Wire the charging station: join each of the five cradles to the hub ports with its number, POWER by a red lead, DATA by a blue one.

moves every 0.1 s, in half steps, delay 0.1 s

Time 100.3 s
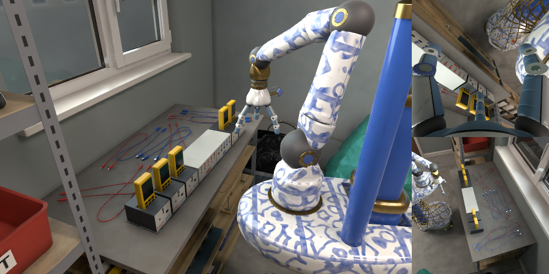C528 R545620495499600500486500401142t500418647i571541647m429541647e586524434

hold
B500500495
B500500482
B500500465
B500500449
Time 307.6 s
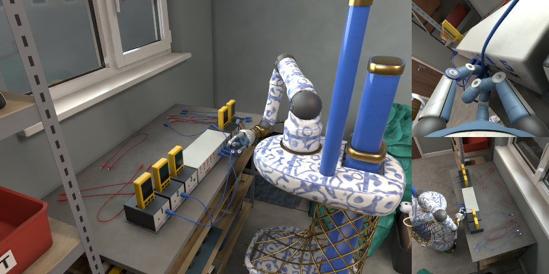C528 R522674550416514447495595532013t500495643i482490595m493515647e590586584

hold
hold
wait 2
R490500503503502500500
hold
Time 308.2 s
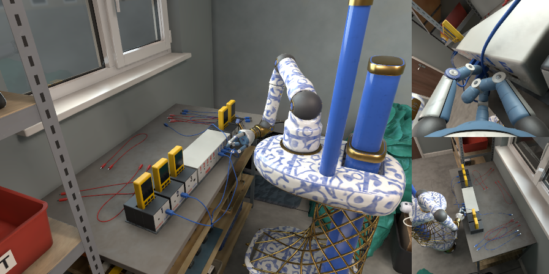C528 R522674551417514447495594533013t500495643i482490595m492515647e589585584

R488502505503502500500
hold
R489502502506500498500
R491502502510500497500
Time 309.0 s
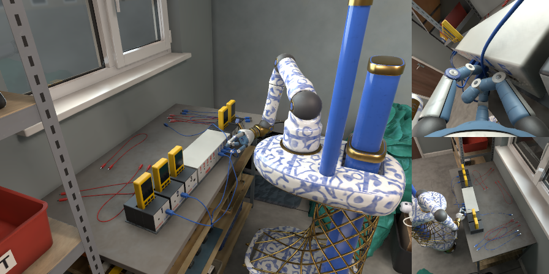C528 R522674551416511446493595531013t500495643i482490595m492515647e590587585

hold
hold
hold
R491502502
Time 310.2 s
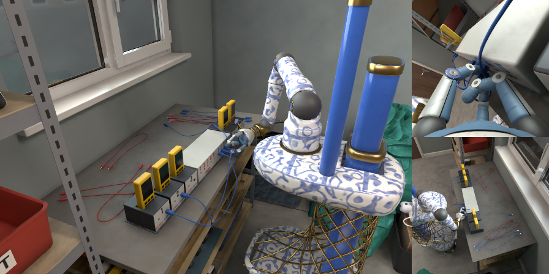C528 R521673551416516448502597526013t500496643i482490595m493516647e588584584

Rt500490501m499498499
Rt500488499m493504500
Rt500487501m489500499
Rt500487500m486495499
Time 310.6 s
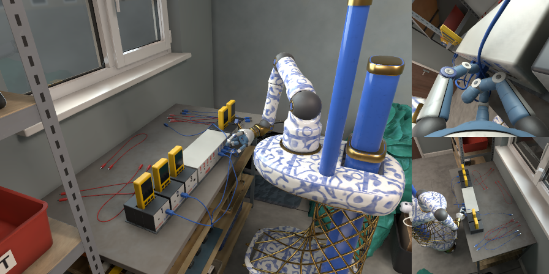C528 R521673551416516448502597526022t500485642i482490595m488518647e588584584

Rt500487500m493494500
Rt500485500m500495501
Rt500484501m507495501
Rt500487501m509496501
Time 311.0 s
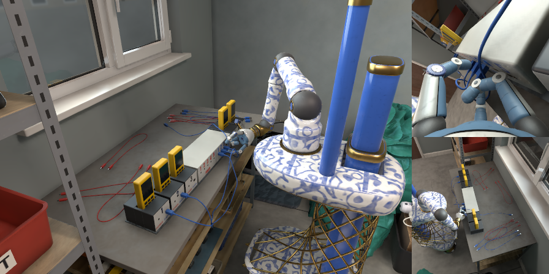C528 R522673551416516448502597526035t500467643i482490595m481513648e588584584

Rm510498501
Rm514497498
Rm514495495
Rm508495495
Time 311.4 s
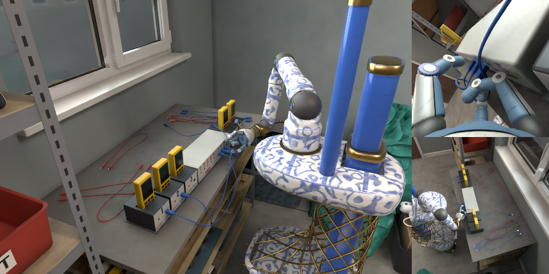C528 R521673551416516448502597526037t500460644i482490595m489515649e588584584

Rt500500499m498496497
Rm490496499
R503498500m486495499
R515494505m486494498
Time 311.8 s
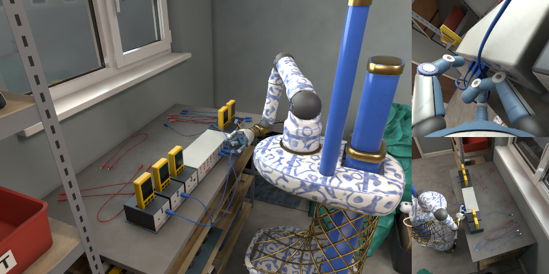C528 R521673551416516448502597526039t500460643i482490595m483513648e588584584

R532490512m491494497
R549486521m502498498
R566484528m511499499
R581476539t500502499m510501501
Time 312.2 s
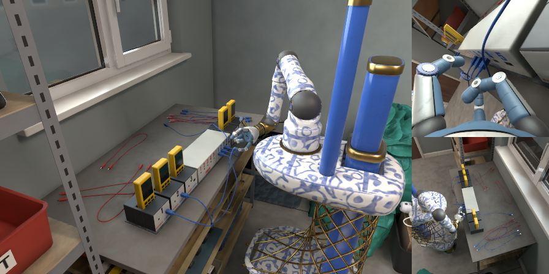C528 R532671555416516448502597526040t500460643i482490595m478509645e594581583

R587468546m506501501
R579446543t500503499
R563426536t500502499m500499500
R542428524
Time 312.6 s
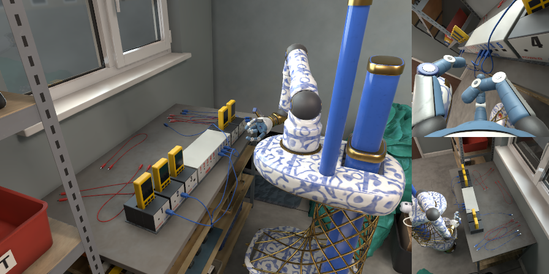C528 R549659564416516448502597526035t500463641i482490595m484510646e601571579

R524442516
R511466506
hold
hold
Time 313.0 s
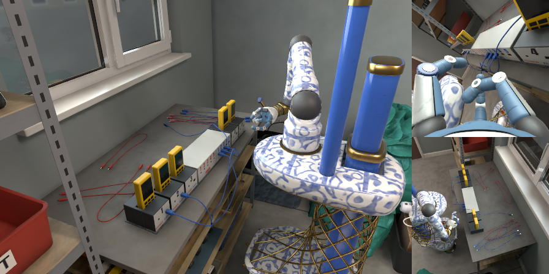C528 R552651566416516448502597526035t500463641i482490595m484510646e602564575

hold
R481484511507502496500
R459466522515504490500
R438448532525508483500
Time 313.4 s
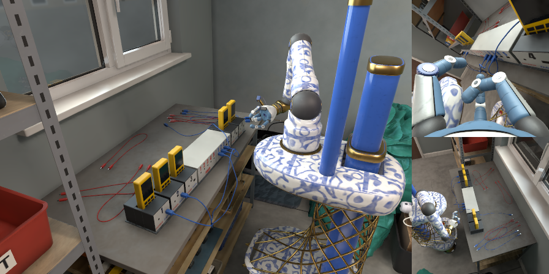C528 R548648569416521450506595531035t500463641i482490595m484510646e599559572

R422438541533510480500
R410434546534512476500
R403436549536514474500
R398444553536514474500
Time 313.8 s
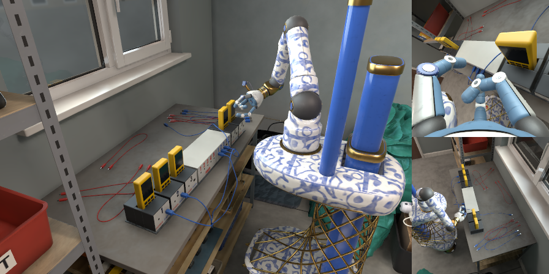C528 R529635579419547465525582552035t500463641i482490595m484510646e588539556

R394458554536514474500
R388478557536514472500
R388498557536514472500
R389520555535516473500
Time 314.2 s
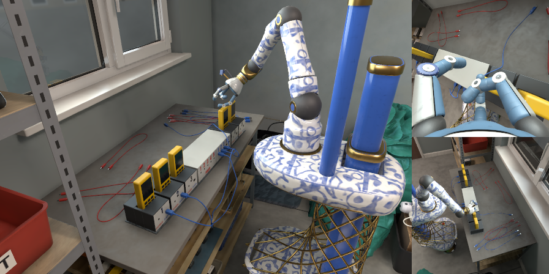C528 R506631592429569488545558568035t500463641i482490595m484510646e576533545

R394538554533516474500
R397556552530516474500
R400568549529516475500
R406576547529514475500
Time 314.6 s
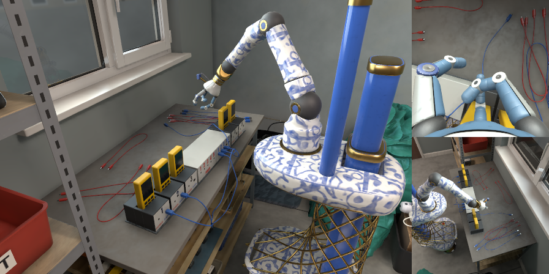C528 R484642604443582511561533572035t500463641i482490595m484510646e558541547

R410580546528514474500
R412584544528516474500
R413584543526514475500
R425572535523512478500
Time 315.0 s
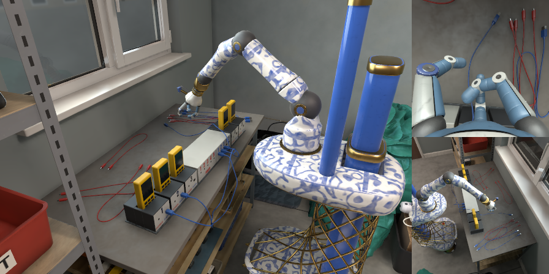C528 R465659615461587530572508569035t500463641i482490595m484510646e530560541

R443556528520510483500
R459542520515506487500
R471532515511504491500
R485520507
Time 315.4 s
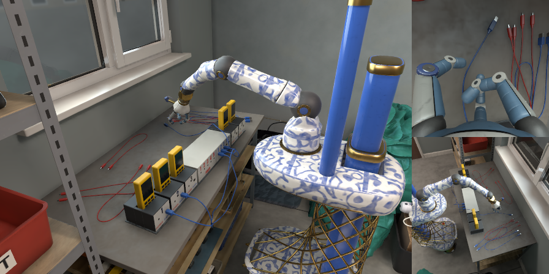C528 R455668620472587541576494565035t500463641i482490595m484510646e517579536

R497508503504502499500
hold
hold
hold
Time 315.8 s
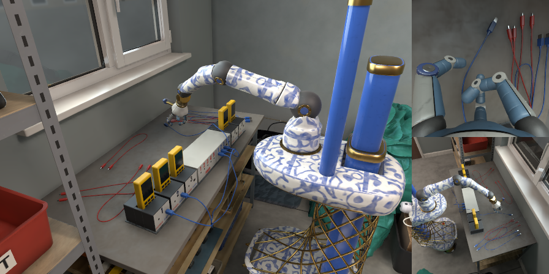C528 R455669620473586542576492564035t500463641i482490595m484510646e516580535

B506496500
B515491500
B524485500
B528482500
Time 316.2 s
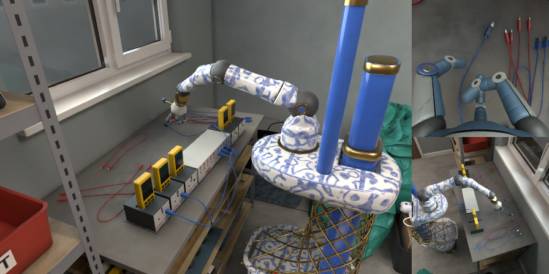C528 R451669626473586543576492564035t500463641i482490595m484510646e513580541

B528482500
B523485500
B516491500
hold
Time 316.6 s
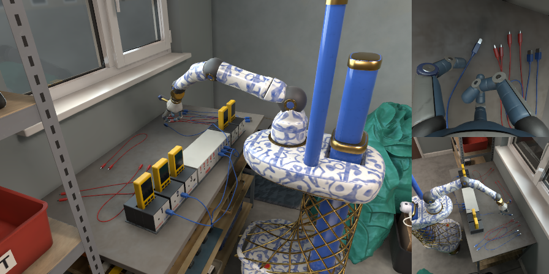C528 R445669637473587542576492564035t500463641i482490595m484510646e507580552

hold
hold
hold
hold
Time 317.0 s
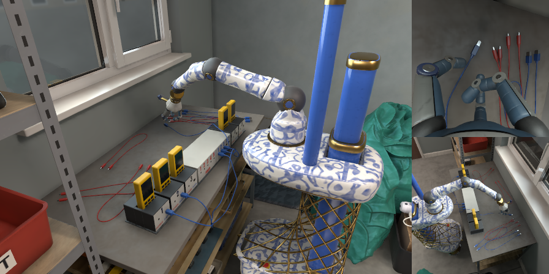C528 R445669636473586542576492564035t500463641i482490595m484510646e507580552

R500498500
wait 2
Rm503498500
Rm510494499
Rm510494498
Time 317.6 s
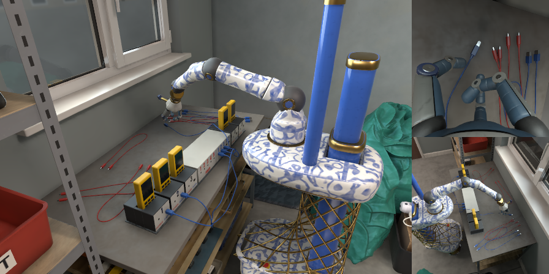C528 R445669637473586542576492564034t500463641i482490595m485509646e507580552

Rm510494498
hold
Rm503498499
hold
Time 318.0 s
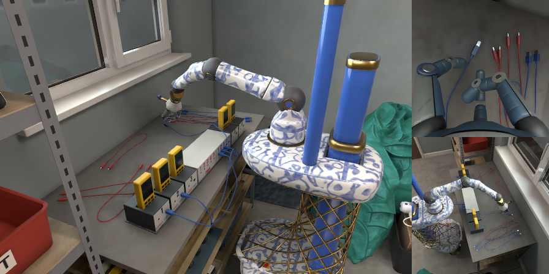C528 R445669637473586542576492564026t500463641i482490595m496503645e507580552

hold
hold
R489512512
R477524522500502500500t500499501
R474536528
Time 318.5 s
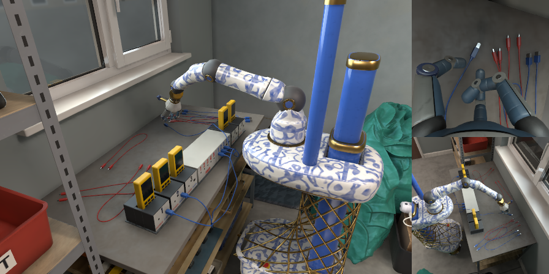C528 R443671639473587543577492564025t500463641i482490595m496502644e506586554

R477538525500502500500
R485534516
R491530508
R497522503501500502500
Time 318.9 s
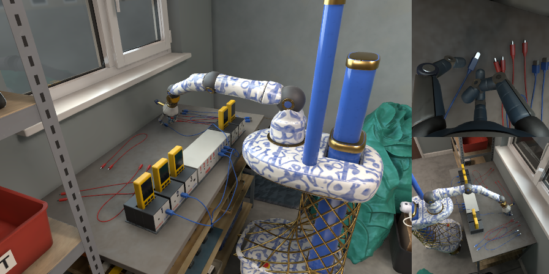C528 R439679643474587543577492563026t500462642i482490595m496502644e507598559

R501518502
R500512500
R500508500
hold
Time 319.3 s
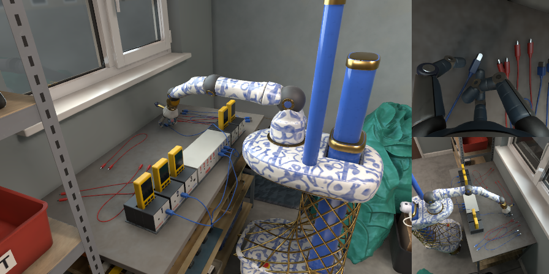C528 R439682643474586543577492563026t500462642i482490595m496502644e507601559

R500502500t500501499
R500502500t500502497
hold
hold
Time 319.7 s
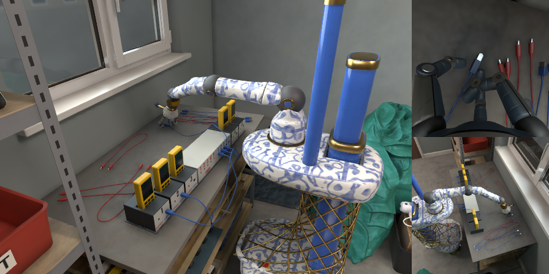C528 R439682643474586543577492563024t500464639i482490595m496502644e507601559

Rm499501501
R500498500
Rm498501501
Rm499501501
Rm499500500
Rm500500499
hold
hold
R500498500
Rm500500501
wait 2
Rt500513499
Rt500513505
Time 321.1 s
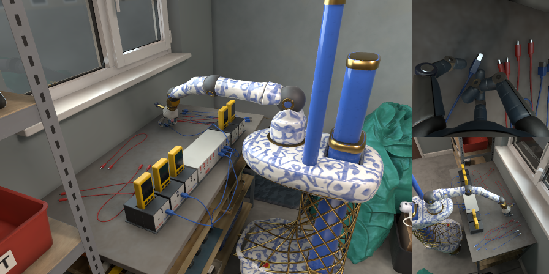C528 R439682643474586543577492563025t500465639i482490595m496502644e507600559

Rt500513504
Rt500514502
Rt500518498
Rt500522494m501498499
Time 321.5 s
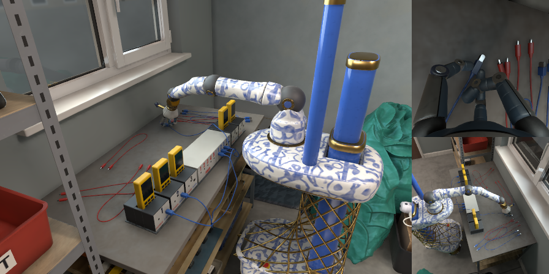C528 R439682643474586543577492563015t500481643i482490595m496505645e507600559

Rt500525488m501493497
Rt500525486m502485494
Rt500524485m506480491
Rt500522486m510477489
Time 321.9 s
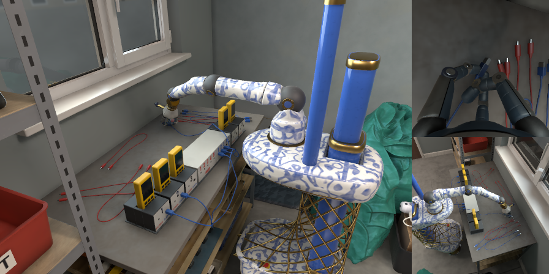C528 R439682643474586543577492563013t500493642i482490595m495514646e507600559

Rt500519488m510477489
hold
R500498500
R500480500
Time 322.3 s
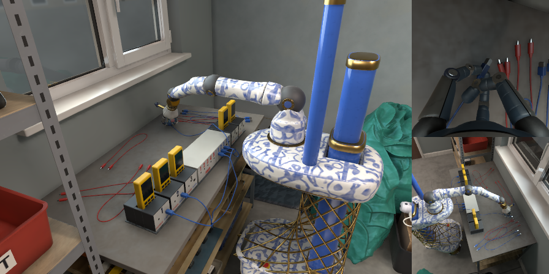C528 R439682643474586543577492563012t500495643i482490595m495516646e507600559

R500460500
R500446500
R500444500
R498452501
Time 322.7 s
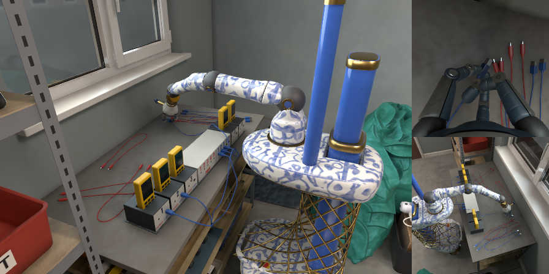C528 R439673643474586543577492563012t500495643i482490595m495516646e507593558

R499464498
R500482500
R500494500
hold
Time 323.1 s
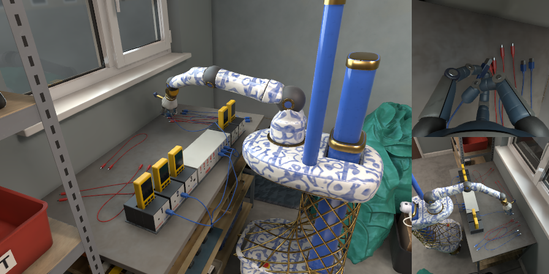C528 R439667643474586543577492563012t500495643i482490595m495516646e507590557

hold
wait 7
B498503500
B495508500
B491514500
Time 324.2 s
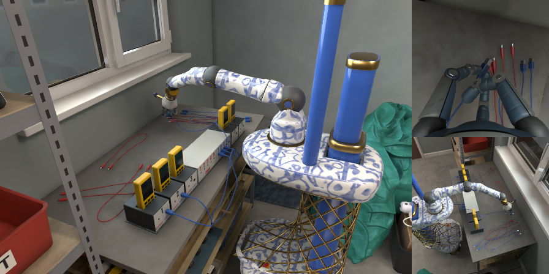C528 R439667642474586543577492563012t500495643i482490595m495516646e507590556

B486520500
B482526500
B480531500
B477535500
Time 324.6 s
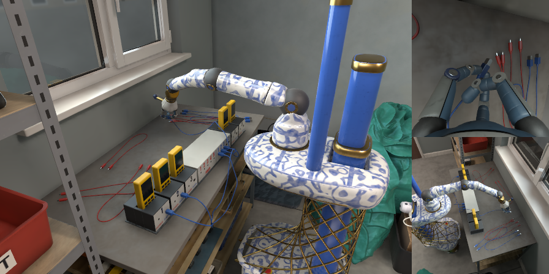C528 R440667630474586543577492563012t500495643i482490595m495516646e509590543

B475537500
B474539500
B474539500
B475539500
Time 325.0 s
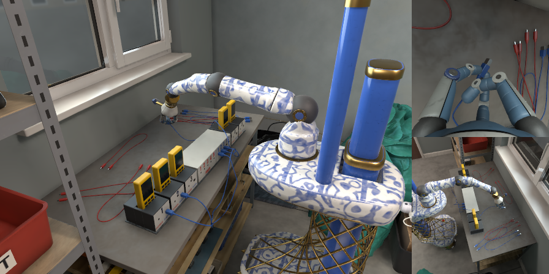C528 R442667611474586543577492563012t500495643i482490595m495516646e511590523

B476537500
B478534500
B480530500
B483525500
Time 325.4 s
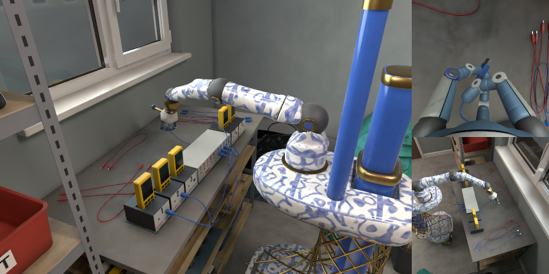C528 R444667592474586543577492563012t500495643i482490595m495516646e512590505

B487519500
B491513500
B496507500
hold
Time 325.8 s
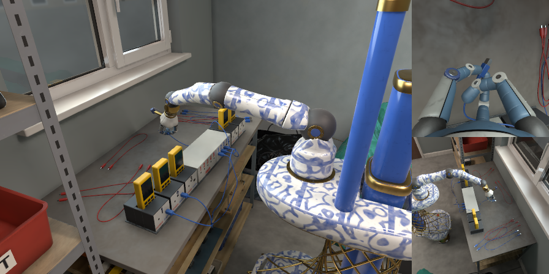C528 R445667583474586543577492563012t500495643i482490595m495516646e513590497

hold
hold
hold
hold
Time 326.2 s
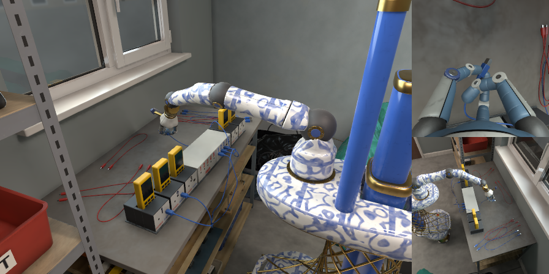C528 R445667583474586543577492563012t500495643i482490595m495516646e513590498

R503496500
R515478505497498503500
R533454511495496507500
R551428517492496509500
